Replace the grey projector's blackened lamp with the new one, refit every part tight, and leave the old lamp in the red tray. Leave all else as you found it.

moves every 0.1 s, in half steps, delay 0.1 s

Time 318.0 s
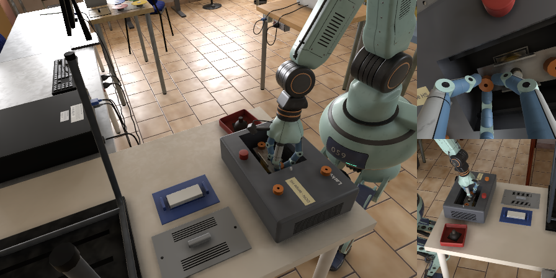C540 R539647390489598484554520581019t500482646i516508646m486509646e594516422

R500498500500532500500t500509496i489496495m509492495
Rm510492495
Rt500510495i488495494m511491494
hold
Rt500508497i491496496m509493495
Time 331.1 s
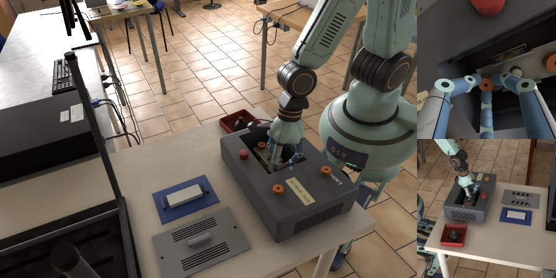C540 R539647390487598484560520578019t500482646i515507646m485509646e595516422

Rt500508497i490498496m509492495
R500500500500502500500i490499496
hold
Rt500506498i493499497m507494497
R500500500500494500500t500502499i498499499m502498499
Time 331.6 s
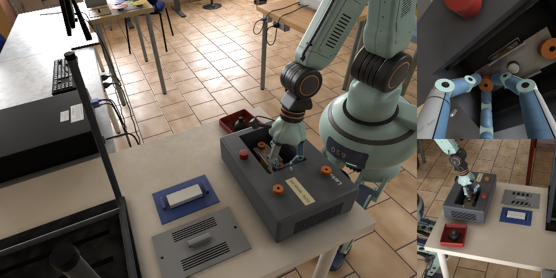C540 R539647390485598486570521569019t500482647i515508646m485509646e596516422

R500498500500486500500t500499500i501500500m499500500
R499496502500464500500t500497500i503501500m498502500
R499496502500442500500t500496500i503502500m497502500
R497496501500422500500
R496500501500412500500t500506500i496499501m505497500
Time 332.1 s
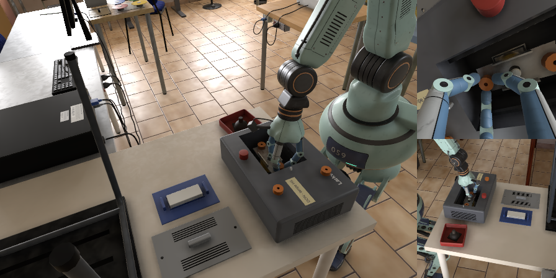C540 R539646390489598482549521585025t500479647i517509646m482510647e595516423

R498504499500424500500t500506500i496498501m505497500
R498506499500446500500i496498500
R500504500500472500500t500502499m503499499
Rt500508496i491495495m511495494
R500502500500506500500t500514493i485491491m517491490
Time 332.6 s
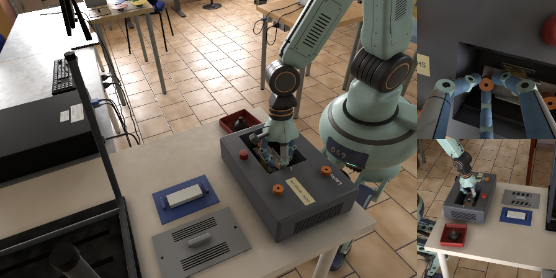C540 R539646390501598479494521598021t500481648i516509647m483509648e590518421

R500500500500518500500t500517491i481489488m521489487
R502500501500542500500m520489488
R502500501500564500500t500513493i484492491m517490490
R502498501500578500500t500511495i486495493m513491493
R502498501500582500500t500512494i484494492m515490491
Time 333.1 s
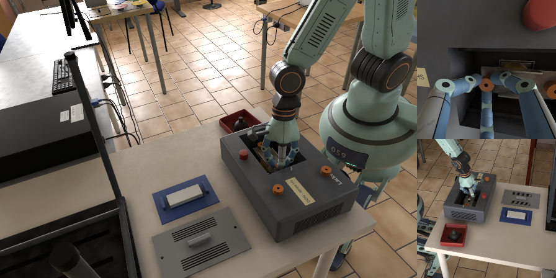C540 R539647390495598480523520595018t500483646i515507646m486509646e592517422

R502500501500570500500t500514493i482493490m517489490
R502500501500550500500t500511495i486494493m514491492
R502498501500520500500t500504499i495498498m505497498
R500498500500492500500t500499500i501500500m499501500
R499496502502460501500t500497500i503502500m497502500
